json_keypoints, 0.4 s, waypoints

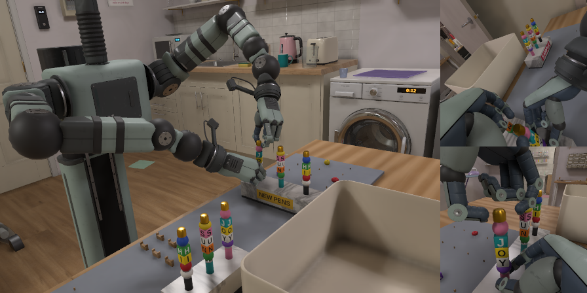R 541 105 67, -6 74 -67, 100 8 0, 2, tips 13 29 104, 13 48 105, 6 38 52, -8 36 47. L 544 110 143, -16 -22 -96, -83 56 1, 17, tips 14 -19 90, 14 -60 92, 5 -36 62, -8 -34 55. Base. Camera 1003 -509 410, -65 69 -32, 74 67 -8
{"right": {"points": [547.4, 15.7, 146.8, 529.6, 103.9, 66.7, 551.6, 105.6, 66.7], "thumb": [13.0, 28.6, 104.5], "index": [13.3, 48.4, 105.2], "middle": [5.7, 38.1, 52.4], "ring": [-8.3, 36.4, 47.3]}, "left": {"points": [563.2, 136.3, 258.9, 529.1, 120.4, 143.5, 559.7, 100.0, 143.1], "thumb": [14.1, -18.7, 90.5], "index": [14.3, -59.8, 91.5], "middle": [5.1, -36.3, 61.8], "ring": [-8.2, -33.8, 55.3]}, "base": [0.0, 0.0, 0.000]}

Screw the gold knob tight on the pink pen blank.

{"right": {"points": [547.3, 16.6, 146.7, 530.6, 104.9, 66.5, 550.6, 106.4, 66.5], "thumb": [14.8, 38.8, 101.4], "index": [14.3, 40.6, 101.9], "ring": [-8.3, 36.2, 47.8]}, "left": {"points": [537.2, 142.0, 260.0, 526.9, 107.3, 144.1, 562.1, 117.7, 143.7], "thumb": [14.2, -18.3, 90.5], "index": [14.3, -59.8, 91.6], "middle": [5.1, -36.3, 61.3], "ring": [-8.1, -33.8, 55.4]}}
